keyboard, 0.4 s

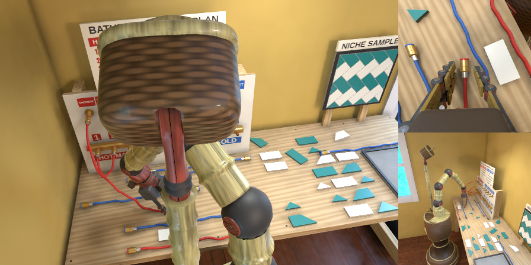R -140 1007 792, 39 92 3, -21 12 -97, 38. Base. Camera 1057, -2 62 78, 100 3 0

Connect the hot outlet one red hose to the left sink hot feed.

> d7 f19 w1
